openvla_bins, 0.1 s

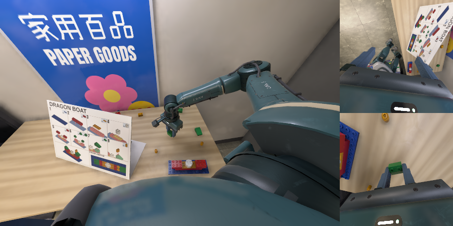R 8 108 623, 1 71 71, -71 -49 50, 31. L -402 8 74, 0 72 70, 29 -67 69, 110. Base. Head -33 45. Camera 580, 0 -71 -70

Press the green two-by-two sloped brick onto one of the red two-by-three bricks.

130 141 113 129 144 145 0 128 128 128 128 128 128 255 128 128 128 128 128
